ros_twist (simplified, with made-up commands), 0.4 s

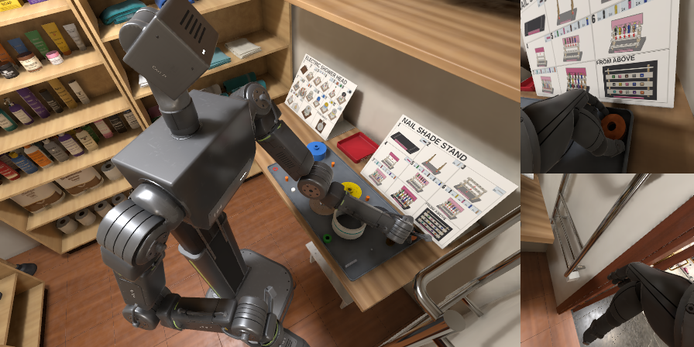R 381 -200 138, 0 0 -100, 100 0 0, 81, tips 13 -10 103, 18 89 104, 3 90 105, -11 90 102, -24 88 86. L 609 327 18, 37 4 -93, 9 -100 0, 32, tips 13 -9 104, 13 -70 105, 5 -36 62, -8 -34 56, -18 -33 50. Base. Camera 421 -275 925, -39 53 -75, 87 47 -11

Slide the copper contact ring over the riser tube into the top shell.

right_twist: {linear: {x: 0.000, y: 0.000, z: 0.000}, angular: {x: 0.00, y: 0.00, z: 0.00}}
right_gripper: {position: 0.081}
right_thumb: {thumb_x: 0.000, thumb_y: 0.000, thumb_z: 0.000}
right_index: {index_x: 0.000, index_y: 0.000, index_z: 0.000}
right_middle: {middle_x: 0.000, middle_y: 0.000, middle_z: 0.000}
right_ring: {ring_x: 0.000, ring_y: 0.000, ring_z: 0.000}
right_little: {little_x: 0.000, little_y: 0.000, little_z: 0.000}
left_twist: {linear: {x: -0.001, y: 0.000, z: -0.002}, angular: {x: 0.00, y: 0.00, z: 0.00}}
left_gripper: {position: 0.015}
left_thumb: {thumb_x: -0.001, thumb_y: -0.016, thumb_z: 0.000}
left_index: {index_x: 0.000, index_y: 0.013, index_z: 0.000}
left_middle: {middle_x: 0.000, middle_y: 0.000, middle_z: 0.000}
left_ring: {ring_x: 0.000, ring_y: 0.000, ring_z: 0.000}
left_little: {little_x: 0.000, little_y: 0.000, little_z: 0.000}
cmd_vel: {linear: {x: 0.000, y: 0.000}, angular: {z: 0.000}}
